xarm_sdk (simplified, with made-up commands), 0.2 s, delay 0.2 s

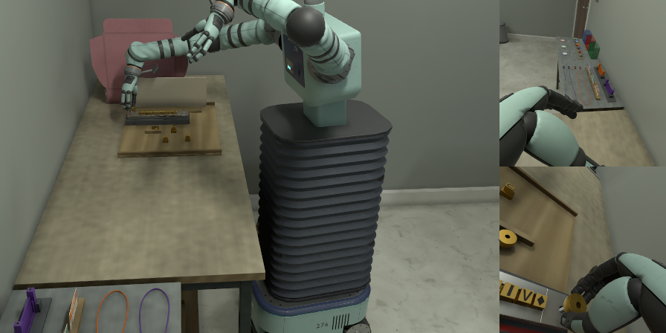R 606 -367 74, 0 1 -100, 56 83 1, 19, tips 13 23 104, 18 54 105, 4 54 105. L 484 234 458, 76 -17 -63, -2 -97 24, 81, tips 13 10 103, 18 -89 104, 3 -89 105. Base. Camera 718 1663 860, -24 -85 -46, -96 26 2
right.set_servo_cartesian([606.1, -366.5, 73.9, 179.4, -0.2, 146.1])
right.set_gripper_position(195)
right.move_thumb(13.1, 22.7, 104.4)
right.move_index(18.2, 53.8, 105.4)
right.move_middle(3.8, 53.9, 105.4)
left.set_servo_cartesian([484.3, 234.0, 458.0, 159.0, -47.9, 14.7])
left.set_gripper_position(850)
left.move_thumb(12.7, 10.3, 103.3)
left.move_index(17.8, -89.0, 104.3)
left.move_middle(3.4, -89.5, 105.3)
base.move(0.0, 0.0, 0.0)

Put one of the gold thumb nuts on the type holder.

right.set_servo_cartesian([605.6, -365.8, 72.3, 179.5, 2.0, 146.0])
right.set_gripper_position(39)
right.move_thumb(13.8, 33.3, 101.6)
right.move_index(17.6, 46.8, 103.3)
right.move_middle(4.0, 50.8, 104.3)
left.set_servo_cartesian([484.3, 233.9, 458.0, 159.0, -47.9, 14.8])
